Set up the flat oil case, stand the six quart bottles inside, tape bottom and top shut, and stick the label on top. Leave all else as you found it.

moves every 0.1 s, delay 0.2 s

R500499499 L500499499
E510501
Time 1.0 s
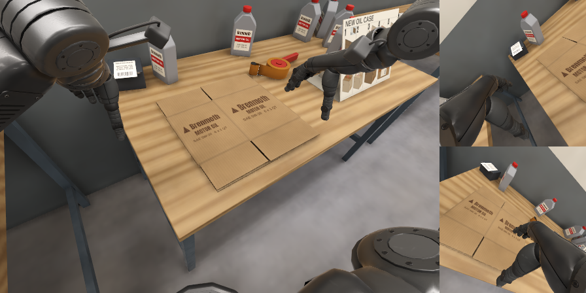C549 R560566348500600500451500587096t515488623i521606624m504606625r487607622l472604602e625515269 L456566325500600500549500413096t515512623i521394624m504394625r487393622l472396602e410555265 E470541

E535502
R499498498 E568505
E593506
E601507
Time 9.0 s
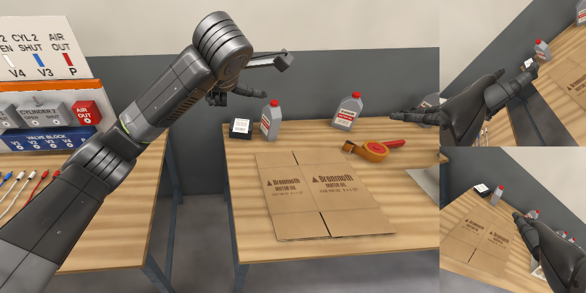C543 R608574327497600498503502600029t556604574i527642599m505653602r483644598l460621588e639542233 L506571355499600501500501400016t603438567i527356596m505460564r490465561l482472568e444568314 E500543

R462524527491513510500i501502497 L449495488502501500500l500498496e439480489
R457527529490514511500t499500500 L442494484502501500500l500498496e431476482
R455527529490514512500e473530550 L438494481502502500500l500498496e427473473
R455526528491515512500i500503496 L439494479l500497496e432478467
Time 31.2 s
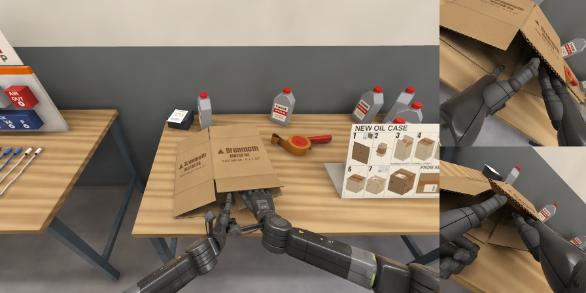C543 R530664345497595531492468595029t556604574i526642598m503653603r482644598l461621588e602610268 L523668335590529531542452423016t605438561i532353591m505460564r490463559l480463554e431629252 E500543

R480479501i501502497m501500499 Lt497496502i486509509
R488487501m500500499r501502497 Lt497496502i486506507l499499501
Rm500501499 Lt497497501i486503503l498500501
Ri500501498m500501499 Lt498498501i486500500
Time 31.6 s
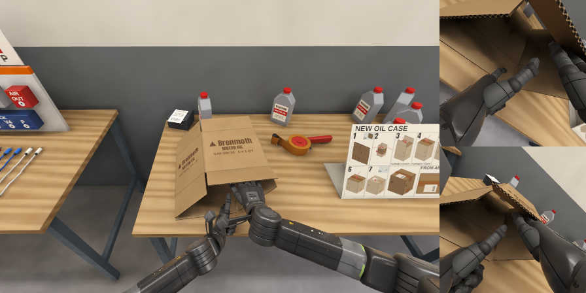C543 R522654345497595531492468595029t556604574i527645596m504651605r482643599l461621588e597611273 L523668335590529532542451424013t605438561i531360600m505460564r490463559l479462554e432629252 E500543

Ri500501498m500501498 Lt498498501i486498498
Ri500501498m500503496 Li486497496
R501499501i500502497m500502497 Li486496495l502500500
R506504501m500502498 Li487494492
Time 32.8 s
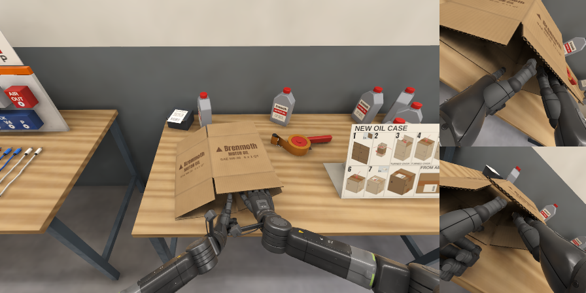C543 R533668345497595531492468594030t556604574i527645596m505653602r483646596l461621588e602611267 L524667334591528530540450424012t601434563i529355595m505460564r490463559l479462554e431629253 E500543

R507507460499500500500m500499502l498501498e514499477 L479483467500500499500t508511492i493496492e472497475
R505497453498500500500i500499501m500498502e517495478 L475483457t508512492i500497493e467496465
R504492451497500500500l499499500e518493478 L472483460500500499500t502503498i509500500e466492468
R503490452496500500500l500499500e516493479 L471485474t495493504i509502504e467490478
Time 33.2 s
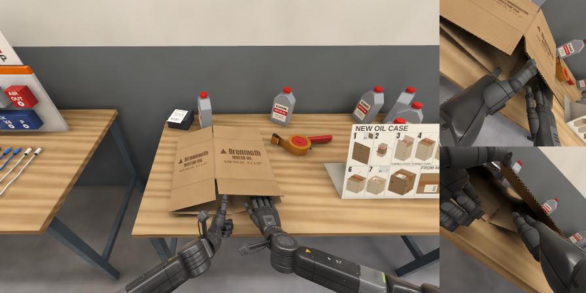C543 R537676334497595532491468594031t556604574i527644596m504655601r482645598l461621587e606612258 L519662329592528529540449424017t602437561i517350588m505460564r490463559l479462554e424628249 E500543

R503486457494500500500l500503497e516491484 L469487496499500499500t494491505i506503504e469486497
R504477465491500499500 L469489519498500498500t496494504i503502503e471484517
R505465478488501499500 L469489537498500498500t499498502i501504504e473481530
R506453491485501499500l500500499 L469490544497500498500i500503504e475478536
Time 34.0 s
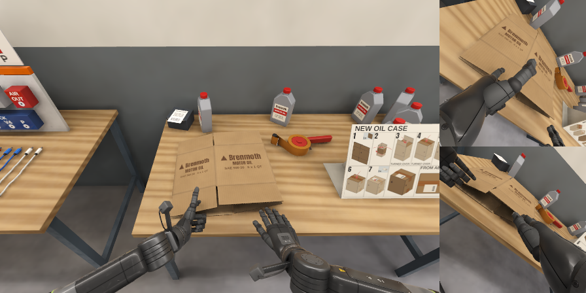C543 R541657310498599511493489599030t556604574i527644597m504653602r482645598l461621588e618602254 L497652333592526529539445426012t601434562i527356596m505460564r490463559l479462554e402616253 E500543

R507488529490513513500 L464488548497500499500e482463539
R507492531491514513500 L464488548497500499500e484459540
R507492531491515513500 L464488547497500499500e488456540
R507492530491515513500 L466489545497500499500e492453539
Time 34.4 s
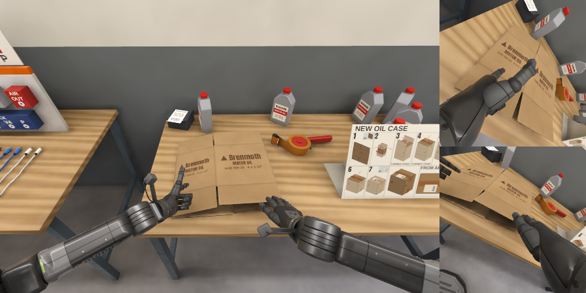C543 R544648318486599496506505600030t556604574i527644597m504653602r482645597l461620589e620597259 L484648351593526528538442428011t601434562i527356597m505460564r490463559l479462554e395605266 E500543

R507492530492515513500 L470489539498500499500
R507492529492515513500 L477491529
R508492529492515513500 L485494517499500500500
R508492528491514513500 L494497507
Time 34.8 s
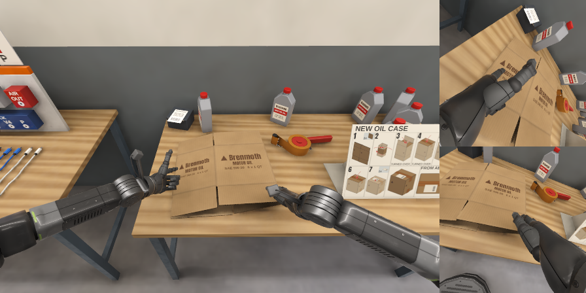C543 R545645329468594489523519595030t556604574i527644597m504653602r482645597l461620589e619596263 L471644368593525527536438430011t601434562i527356597m505460564r490463559l479462554e391588281 E500543

R507492528492514513500
R507492528492514513500
R507493528492515513500e493499513
R507493528491515512500
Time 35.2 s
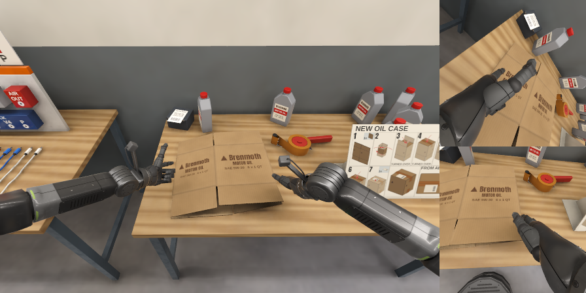C543 R548642340450585486536535587030t556604574i527644597m504653602r482645597l460620588e617596266 L467643373593525526536438431011t601434562i527356597m505460564r490463559l479462554e391580286 E500543

R507493527491515512500 L500499499
R507493527491515513500
R507493527492514513500
R507493527492514513500
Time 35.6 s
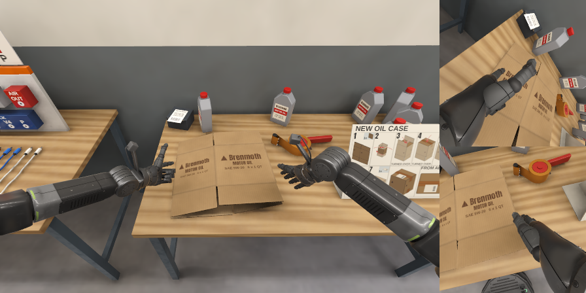C543 R549640351434574488544552573030t556604574i527644597m504653602r482645597l460620588e614596271 L467643372593525526536438431011t601434562i527356597m505460564r490463559l479462554e391580286 E500543

R506493527492514512500
R506493527492515512500
R506493527492515513500
R506493526491515513500
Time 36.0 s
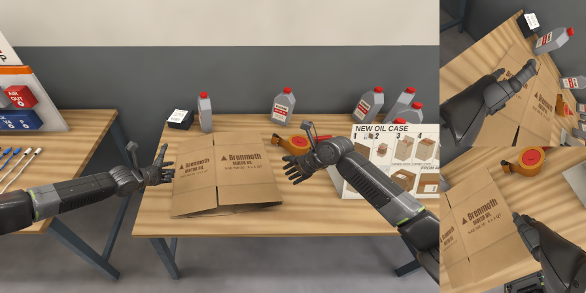C543 R552637362420560494546567558030t556604574i527644597m504653602r482645597l460621588e610597276 L467643372593525526536438431011t601434562i527356597m505460564r490463559l479462554e391580286 E500543

R506493526491514513500
R505493525492514512500
R505494521493512510500
R503495515495509507500
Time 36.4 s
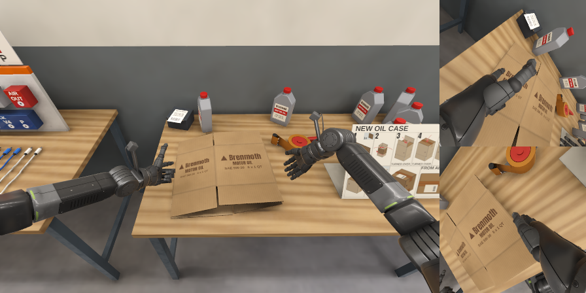C543 R553634373411545504543581540030t556604574i527644597m504653602r482645597l460621588e604596283 L467643372593525526536438431011t601434562i527356597m505460564r490463559l479462554e391580286 E500543

R502497509497506504500
R501498504499503502500
hold
hold
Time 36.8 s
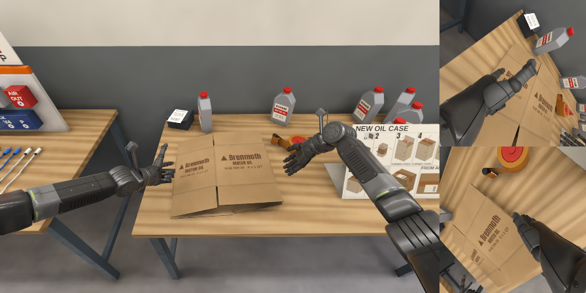C543 R555632380408536513538588529030t556604574i527644597m504653602r482645597l460621588e600595287 L467643372593525526536438431011t601434562i527356597m505460564r490463559l479462554e391580286 E500543

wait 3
L501498497
hold
L500498497
Rl500499500
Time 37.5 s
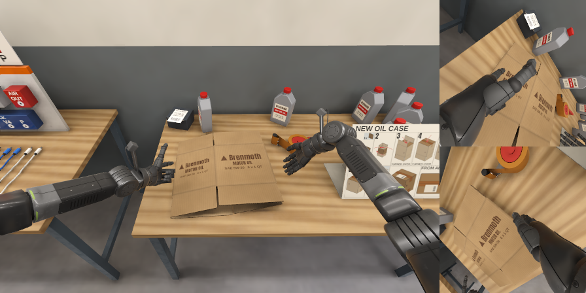C543 R555632380407536513538588528030t556604574i527644597m504653602r482645597l460621588e600595287 L467643372593525526536438431011t601434562i527356597m505460564r490463559l479462554e391580286 E500543

hold
hold
Rl499504495
Lt498495502m500502509r500500502
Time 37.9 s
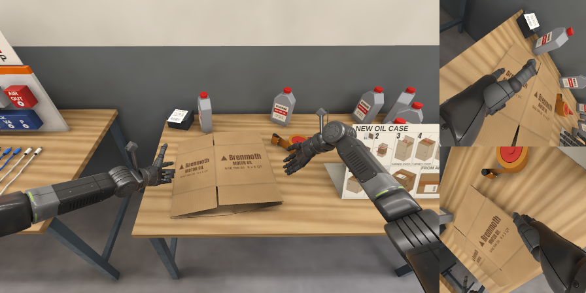C543 R555632380408536513538588528030t556604574i527644597m504653602r482645597l461619590e600595287 L467643372593525526536438431011t601434562i527356597m505460564r490463559l479462554e391581285 E500543

Lt483479508m500491541r500501524l501502510
Lt466468511m499445561r497470557l497493535
Lt461470508m500395534r492413549l486456549
Lt474483503m499399495r493395511l481420524
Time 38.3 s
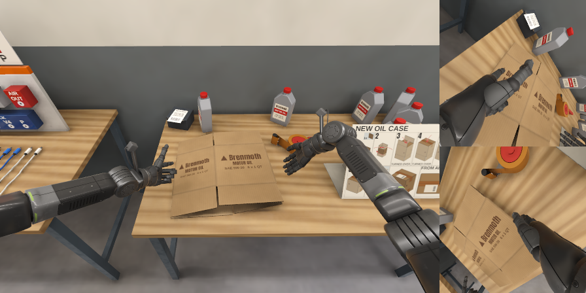C543 R555632380408536513538588528030t556604574i527644597m504653602r482645597l460620589e600595287 L467643372593525526536438431000t593422569i527356597m504460593r490466575l480464561e391581285 E500543

Lt487492500r496426481l485425494
Lt492496499l494463485
Lt495497499m500494494r500492492l499487489
R498500500500499500500 L500501496500499500500t497499500l500495495
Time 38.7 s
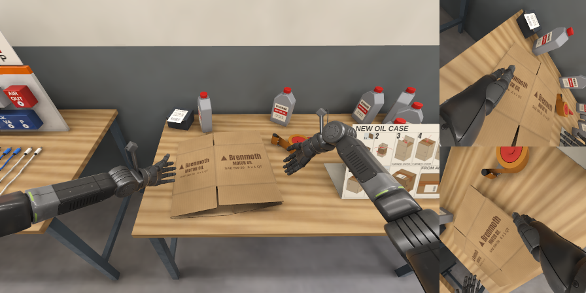C543 R555632380408536513538588528030t556604574i527644597m504653602r482645597l460620588e600595287 L467643372593525526536438431030t560398574i527356597m505350606r483360602l460385593e391581285 E500543

R492502504500496500500 L497507490500496500500
R486506508500493500500 L493514484500493500500l500498498
R485514509500493500500 L491520484500492500500
R487522507500494499500 L493523488501493500500
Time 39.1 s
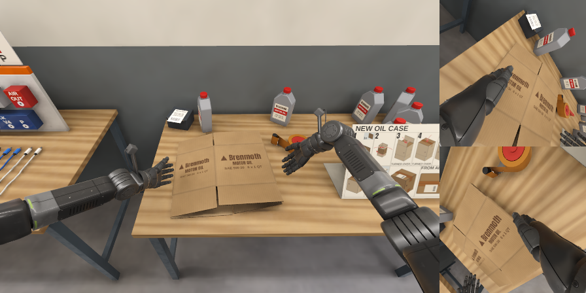C543 R553633381407535510537588529030t556604574i527644597m504653602r482645597l460621588e598595288 L467645370592525529538438432030t556396574i527356597m505346602r483356598l460378586e390584282 E500543

R491526503 L499523494
R492521500 L505518498
R490509498 L510509500
R486497498 L513503500
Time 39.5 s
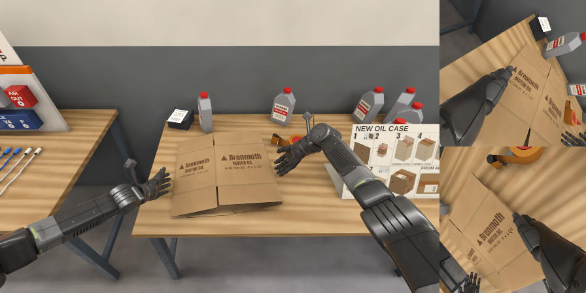C543 R549641384407536504535588532030t556604574i527644597m504653602r482645597l460621588e591594294 L465653367590525536544438435030t556396574i527356597m505346602r483356598l460377585e392596273 E500543

R484486497 L510500499
R483479496 L509499499
R480471495500500501500 L509499498
R477465491501500502500m500498503e509498497 L511498496500501499500r499502503
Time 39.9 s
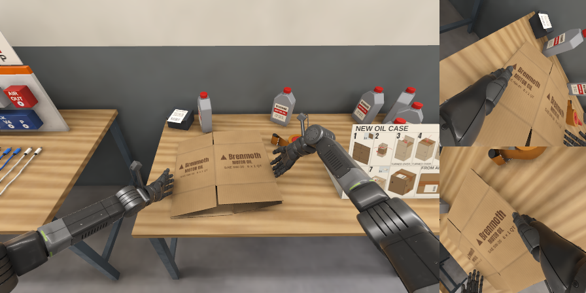C543 R544640383407537504536588532031t556604574i527644597m504655599r482647595l460621588e589596294 L468655367590526536544438435030t556396574i527356597m505346602r483353595l460377585e395600273 E500543

R475460482505501503500m500498503 L515498491501502498500
R474461472509501503500m500497505 L520497486502503498500l500503503
R473464464514502503500m500495506r499495505l500502497 L524497481503504497500r498506508
R470469460516502504500r499495506 L526496479503504496500r498508509l498504505
